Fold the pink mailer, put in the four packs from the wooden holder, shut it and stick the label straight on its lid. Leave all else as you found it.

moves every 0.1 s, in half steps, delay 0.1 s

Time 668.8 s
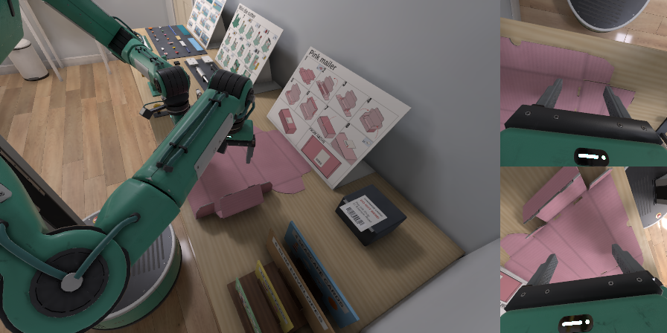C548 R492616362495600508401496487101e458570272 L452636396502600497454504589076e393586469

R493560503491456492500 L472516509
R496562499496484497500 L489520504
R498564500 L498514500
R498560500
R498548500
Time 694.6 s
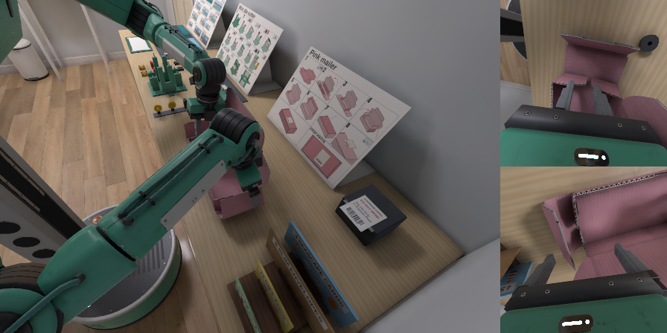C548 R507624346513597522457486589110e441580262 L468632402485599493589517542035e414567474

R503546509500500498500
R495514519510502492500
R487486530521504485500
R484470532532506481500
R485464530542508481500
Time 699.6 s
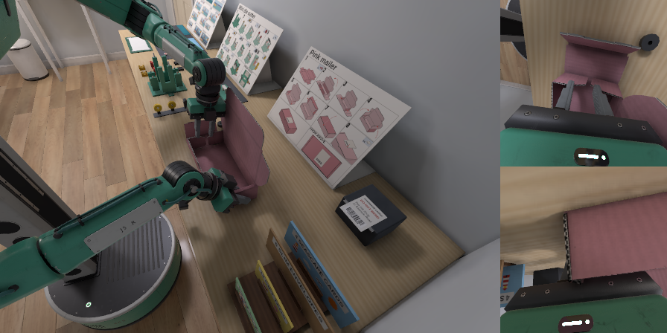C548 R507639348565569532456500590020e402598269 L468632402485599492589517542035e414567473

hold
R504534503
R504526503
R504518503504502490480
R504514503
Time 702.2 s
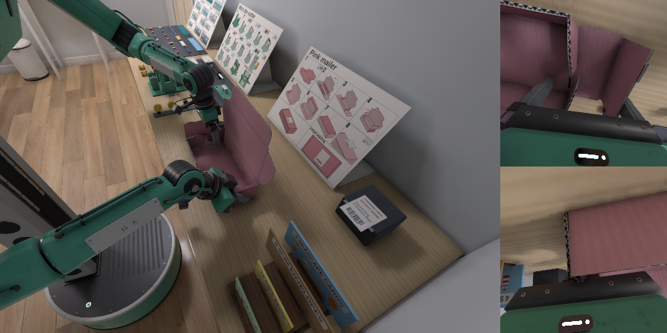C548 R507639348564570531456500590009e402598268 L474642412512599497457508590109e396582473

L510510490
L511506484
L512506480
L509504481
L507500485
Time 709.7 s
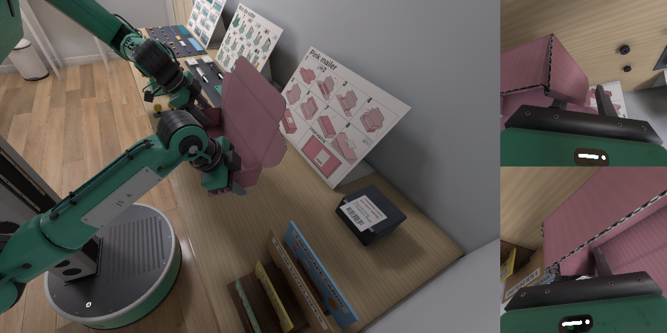C548 R504614339551584519498479598036e405602279 L475610401556582512502485599044e395585470

hold
hold
hold
hold
hold
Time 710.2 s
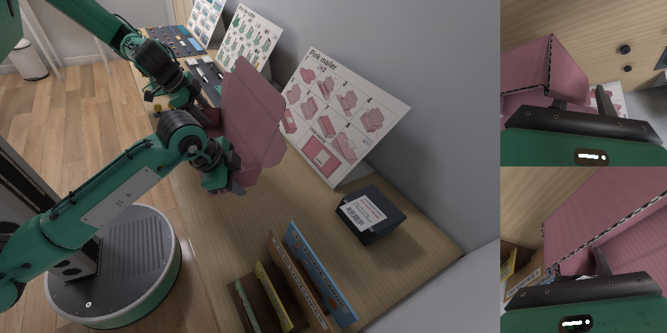C548 R504614339551584519498479598036e405602279 L475610401556582511502485599044e395585470

R502508498498504498500 L497508508500502498486
R504518503499504494500 L498520512501502496500
R505534505500504490500 L497538520501502492500
R507548507500504488500 L498550524502504488500
R505558507500506488500 L499558526504504489500
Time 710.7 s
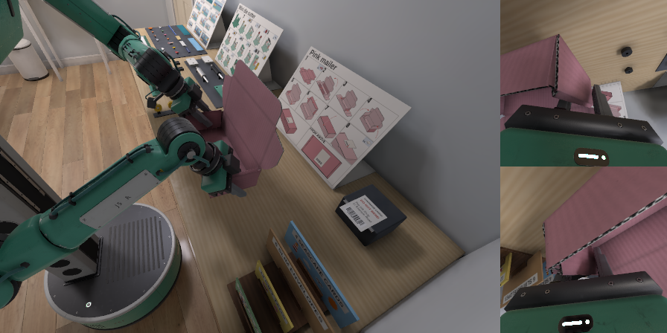C548 R505619341555581520498478597037e402602280 L476616402560579512502484599032e392586471

R507560507502506486500 L499562526504504489500e470506519
R507558505502506488500 L498558524502504490500e473504518
R506552503500504490500 L497554520501502492500e476506512
R504542499 L497544516501502494500
R503534494499504496500 L496534511
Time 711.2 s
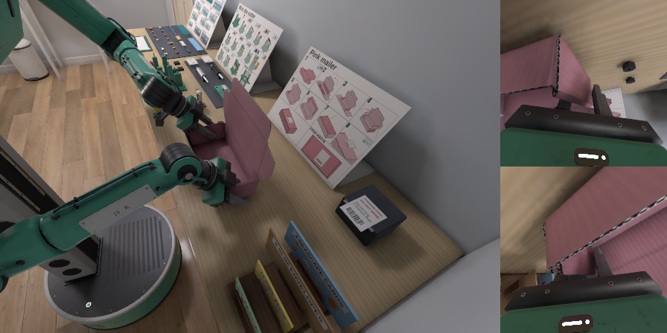C548 R505634345562575521497475597036e394604282 L477631406567573513501481598032e385588473

R505524493 L494524509
R506516491 L493518507
R506510491 L493512507
R504508490 L493508507
hold
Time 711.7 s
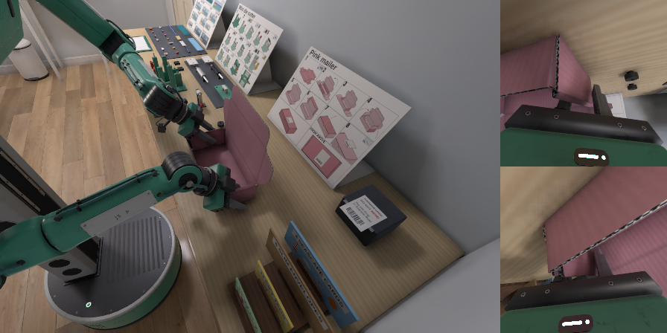C548 R505639345563575521497475597037e392605283 L477637407568572513502481598032e383590473

hold
hold
R504504490498504502511 L494502509502502500516
R504506490498504502529 L494504509502502500534
hold
R500502500498502500500
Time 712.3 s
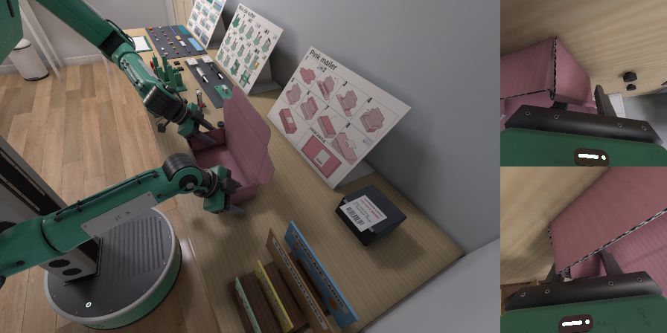C548 R506639344563575520498476597066e392605283 L477637408568572513502480598063e383589473

hold
R498500500 L498496498
R489484496 L491484494
R479466490 L483472493
R472452487 L475462490
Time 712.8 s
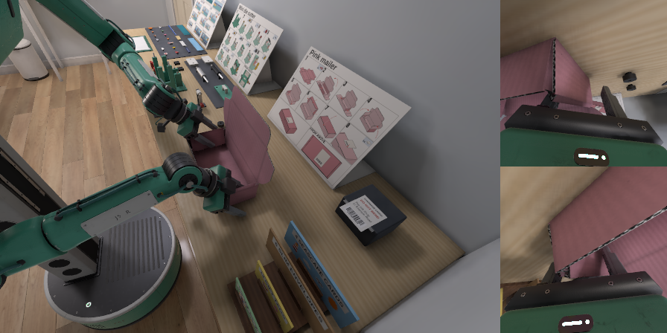C548 R505638344563575520498476597066e391605283 L476636407568572512503481598066e382589474

R466446484 L471458489
R468446486 L471458489e501496506
R471452489 L475462490e503494505
R483470493 L485476493
R492490497
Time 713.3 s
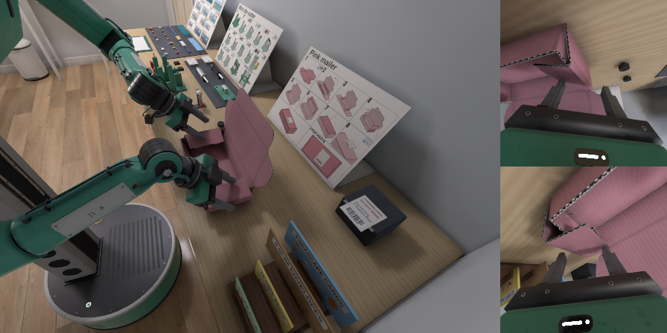C548 R497625340563575519498476597066e387603279 L470626404568572512503481598066e382589475

hold
hold
R496490501 L496504501487490496500
R494480501498496500500 L493510503475480494500
R492472501487474502500e541484450 L489516502467476492500
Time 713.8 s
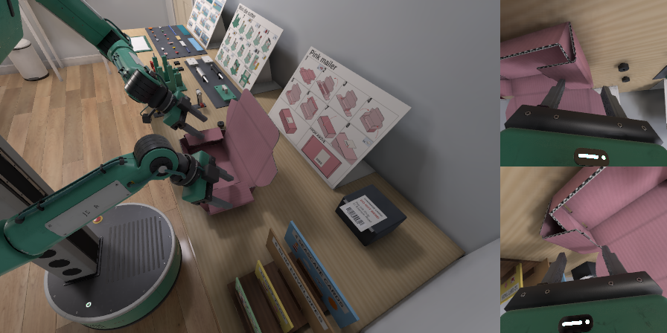C548 R496623340563575519498476597066e386603278 L469626404569572511497487599066e380589475

R492472501475448504500 L489518502463474489497
R489476504469432505500 L492518499463472489500
R483480507465424504540 L492516497463472491495e456518486
R478486512462422506540 L493514495467476492500e462516483
R475494514462420506536 L493512495471478493493e467518480
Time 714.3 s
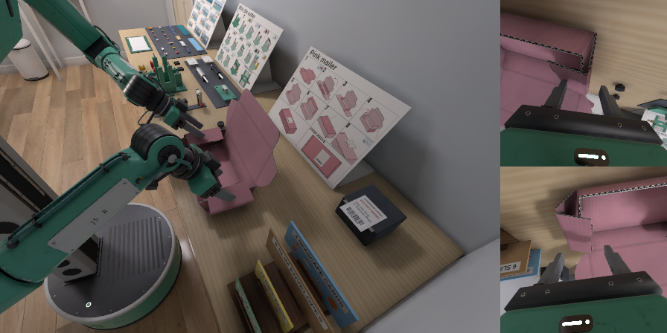C548 R492617342545584529442503581096e409590256 L467629404573568504472525593059e366596471

R473500516462420506500 L495508493477482494500e475516479
R473502514462422506500 L497506493485488495496
R475506514462422506500 L496504497492494499500
R477512514462422506500
R481518513462422506500 L498504502
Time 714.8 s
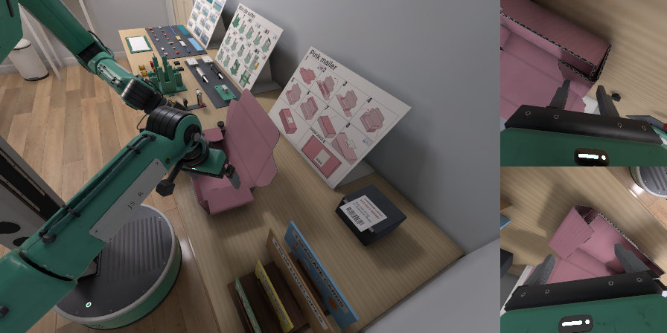C548 R487618345524594523405518525110e427581251 L467630402576565502465538585048e361598468

R486522510464424506500
R491524506469436505500
R493524505475450504500
R495526503487472502500
R495526503496490501500
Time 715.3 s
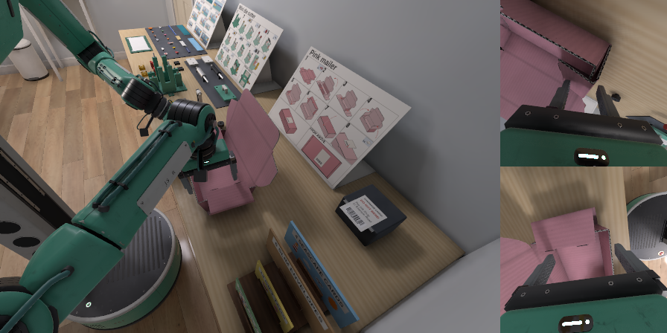C548 R484625347511599505408512464110e441576258 L467630402576565502465538585049e361598468

R495520503
R500512500
R504506487
R509500473
R512498466e490490478
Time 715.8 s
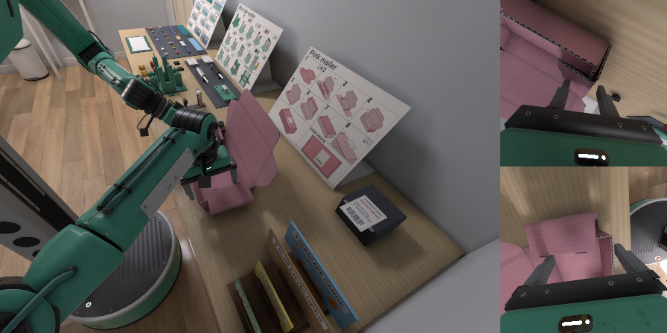C548 R485629345511599504408512462110e441577258 L467630402576565502465538585049e361598468

R512498466
R508500477
hold
hold
hold
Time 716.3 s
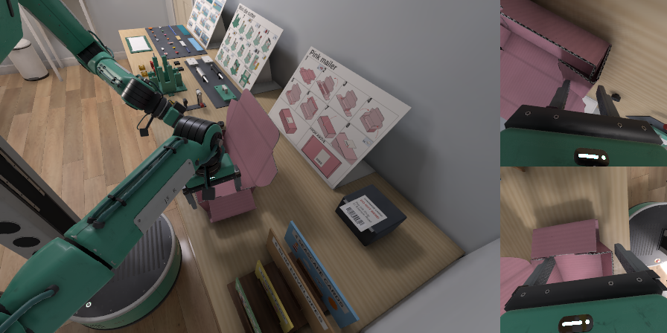C548 R487629339511599505408512462110e439574254 L467630402576565502465538585049e361598468

R500502502
R502508502500500500497
R502512502
R502514502500500500494
R502516502
R502514502500500502490
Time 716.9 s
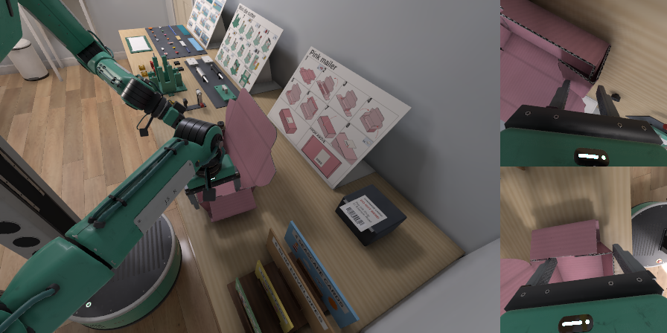C548 R488631340512599505408513462102e439575254 L466630402576565502465538585048e361598468

R502514502
R500512502498500502490
R498510502
R498506502500502502491
R500504500
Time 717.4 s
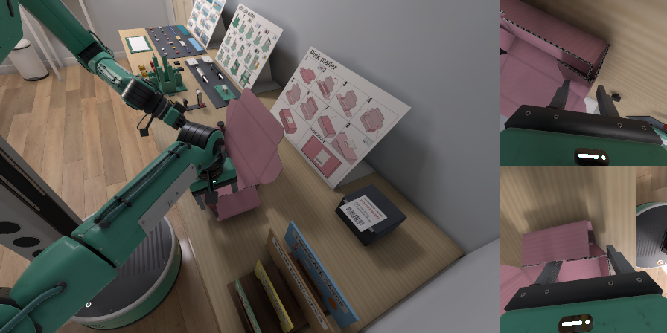C548 R489634340511599505409512462082e439576255 L467630402576565502465538585049e361598468

R500506502500500500495
R498504502
R498502502
hold
R498500500
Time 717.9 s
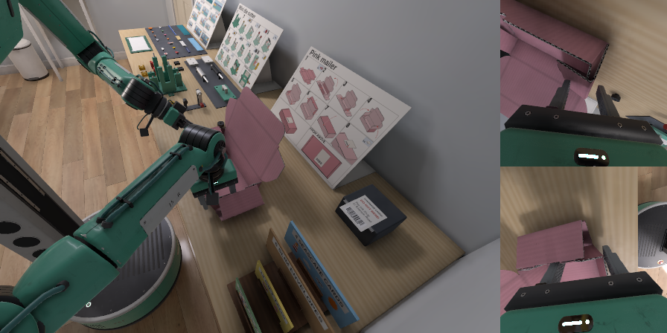C548 R489635341511599505408512462069e439576256 L467630402576565502465538585048e361598468

R498500500500500500497
hold
hold
hold
R492494509497492504517
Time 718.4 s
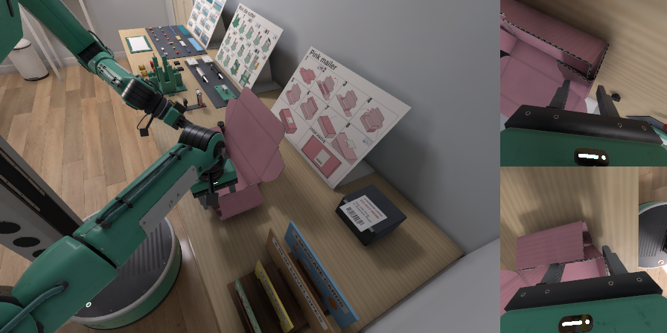C548 R489635341512599505408513462068e439576255 L467630402576565502465538585049e361598468

R489490518497484506536
R492482533496486510500
R495476540494494511507
R500466535491500515500
R504460523491500517500
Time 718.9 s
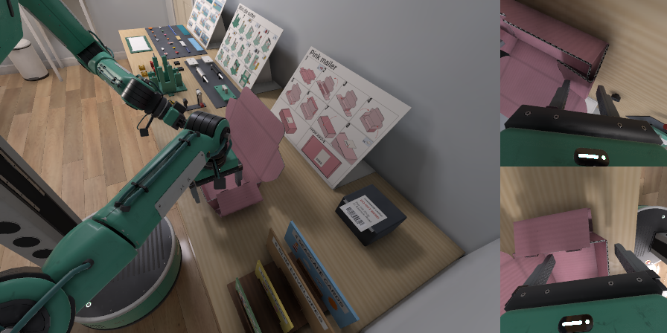C548 R487631347504600502411504454110e443577261 L467630402576565502465538585049e361598468

R514466515491500517500
R519478505491500515500
R520490491
R516498476500500502500
R514500466
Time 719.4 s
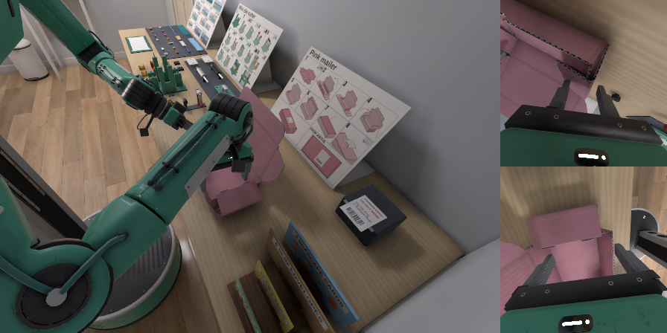C548 R492625348492600495412491454110e451576270 L467630402576565502465538585049e361598468

R514498466
R508498479
hold
hold
R502504500
R502510498498502500500
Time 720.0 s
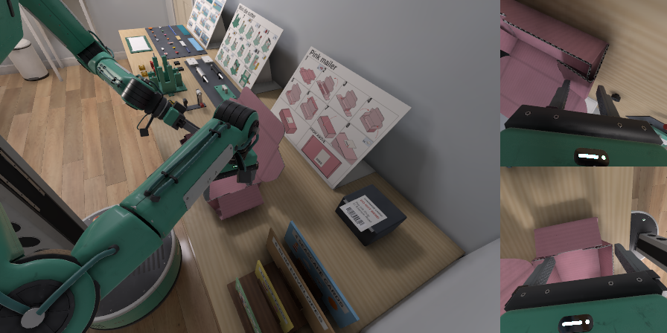C548 R494625343492600496412491454110e450574265 L467630402576565502465538585049e361598468

R498512498
R494514497
R490516496500500500500
R485520493500500500500
R481526493503500496500
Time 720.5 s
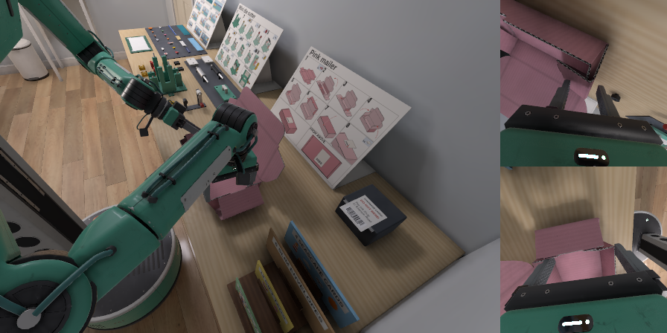C548 R495627342495600497411494455110e449574265 L467630402576565502465538585049e361598468

R483530493503500494500
R485532493503500492500
R487534494506500491500
R490534496506500491500
R492530499503500494500
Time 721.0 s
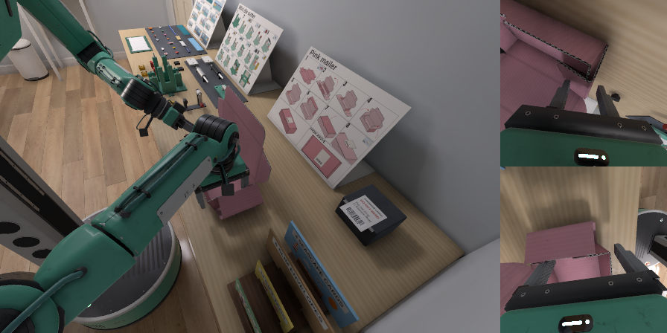C548 R491631341506600503411506455109e443575258 L466630402576565502465538585049e361598468

R494524499500500500500
hold
hold
hold
R498518502494498509496
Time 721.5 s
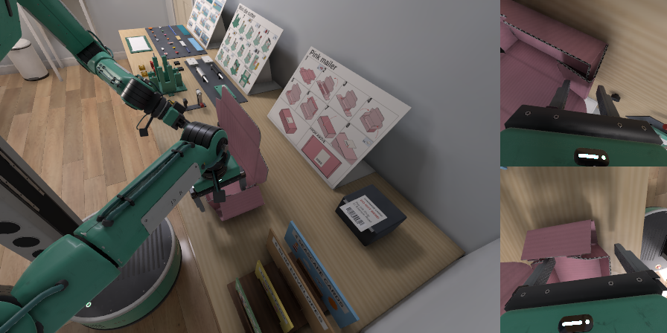C548 R491633341513599506412515455110e441575255 L466630402576565502465538585048e361598468

R503518505494498509485
R505518505
R503518505496500510490
R505518507
R503516507497500508492
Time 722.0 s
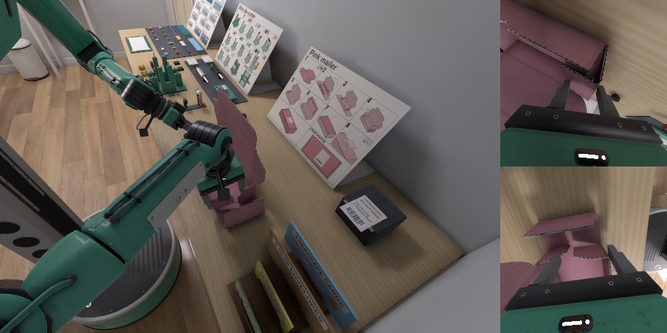C548 R493633342513599506412514455086e442575257 L466630402576565502465538586048e361598468

R501516504
R499518504497500508496
hold
hold
hold
L514490513489488494500
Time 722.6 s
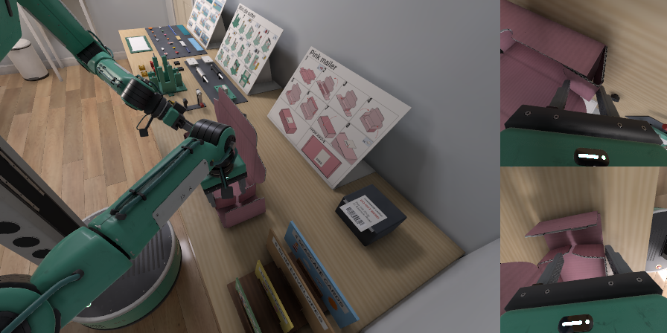C548 R494633343512599505412513455077e443575259 L466630403575566502464538586048e361598468

R497516504 L528484523479480490504
L534488524483486491500
L536492516489496494500
L528496505490500496500
L516498493494502499494e514498502
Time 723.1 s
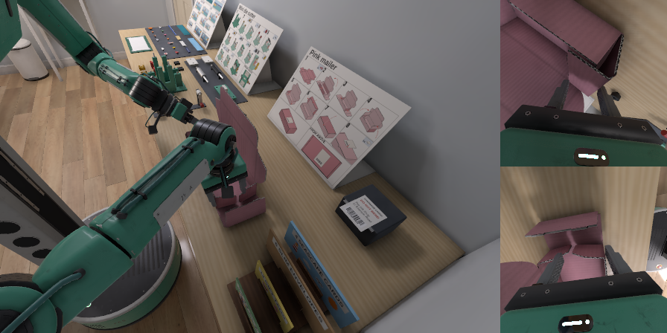C548 R495633343512599505412513455077e443575259 L473628407579562502459549577052e361599467

L506504491510500504500e523500494
L503512492527498511500
L503518492546498518500
L504524490557498522494
L503530494555498520500e559500452
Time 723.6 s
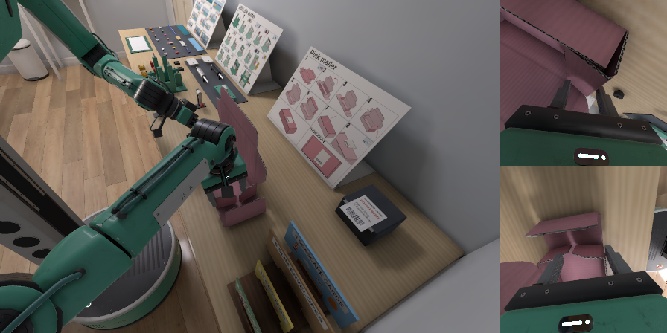C548 R495633343512599505412513455077e443576259 L475630406574566513456533583046e369599462

L501534496542500517491
L497532506
L494528511500500500490
L491520515490500496490
L494512509490500496476
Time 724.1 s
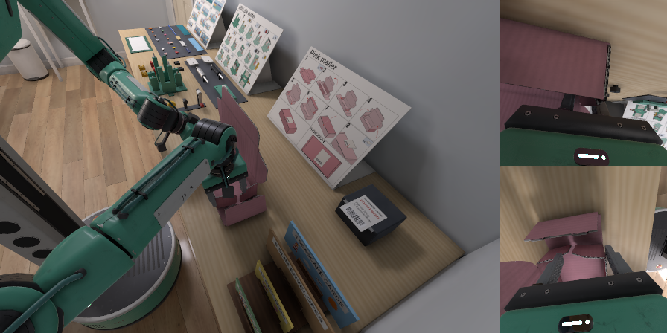C548 R495633343512599505412513455077e443575259 L475637406567567534453503588023e376599456

L494506509502500500500
L497506506511500504500
L497506504510500504500
hold
L497506504502498500500
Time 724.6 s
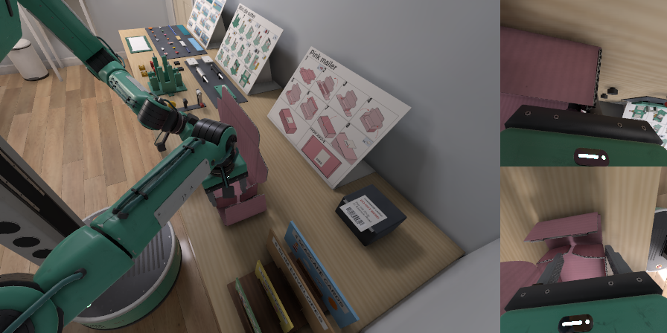C548 R495633343512599505412513455077e443575259 L474638407567567534454501589008e375599457

hold
hold
hold
hold
hold
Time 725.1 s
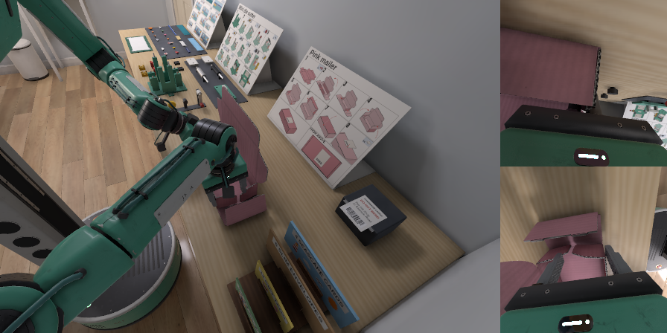C548 R495633343512599505412513455076e443575259 L474638407566567534454501589008e375599457

L500502502502500500510
L504500501502502500505
L510498504
L515498509500498500496
L515500509
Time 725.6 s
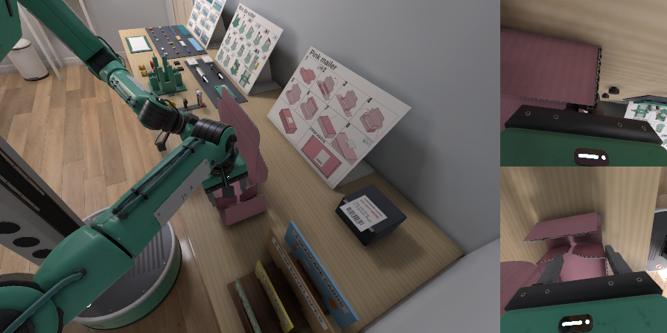C548 R495633343512599505412513455077e443575259 L475638407567567533455500589013e376599457

L511502506500500498497
R494516499497498508503 L508506503
R494516499497498508503 L506512503
L506518503e509500497
L504524503
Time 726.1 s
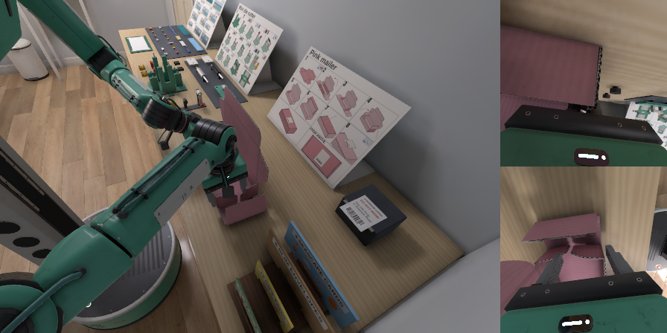C548 R495633343512599505412513455079e443575259 L477638408567567532456501590009e377599457

L504526503
L504528503
L504528503502498500500
hold
hold
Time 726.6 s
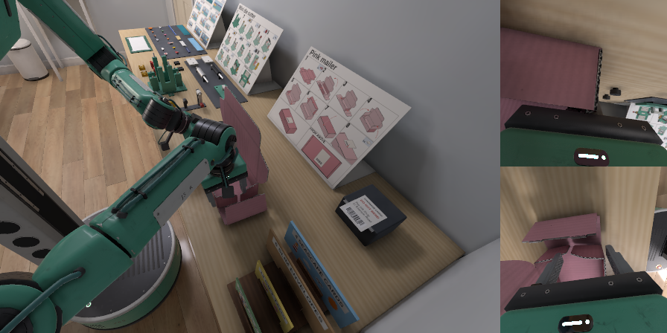C548 R495633343512599505412513455079e443576259 L477639408567567532456501590009e377598458

hold
L506526503
L508526503
L508528503
L510530504
hold
L510532504
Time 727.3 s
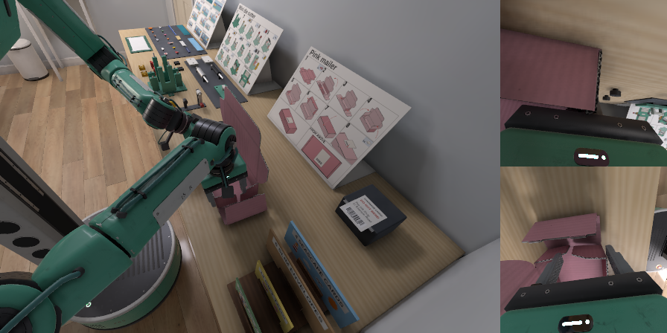C548 R495633343512599505412513455079e443576259 L477640408566568532456501590009e377598457

hold
hold
hold
R498516500499500508497
R500516502
R502516500497498508495
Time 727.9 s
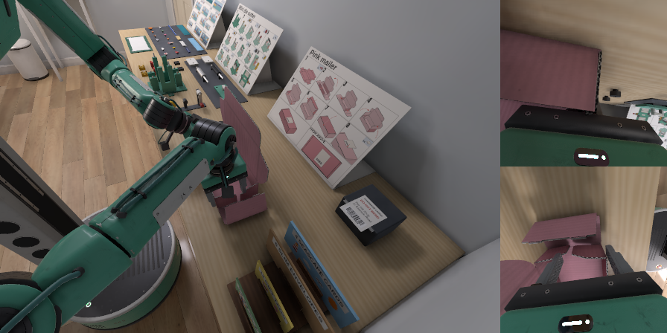C548 R495633343512599505412513455078e443576259 L477640408566569532456501590009e377598457

R502516500
R502516500497500506496 L511528506508498491500
L511528504509498485500
L511526504511498482500
L511526504512498478500
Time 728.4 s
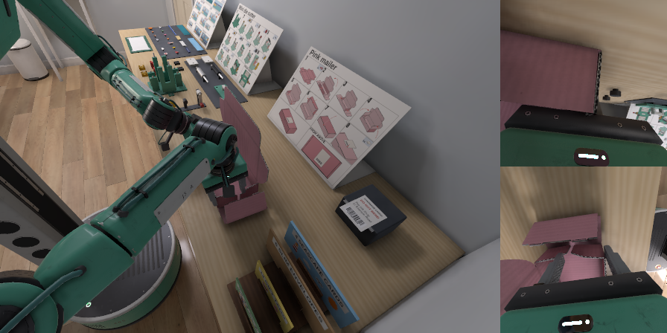C548 R495633343512599505412513454073e444576260 L477640408567567532456501590009e377599457

L511526504513498474500
L511526504515498474500
L510528504514498476500
L510530504
hold
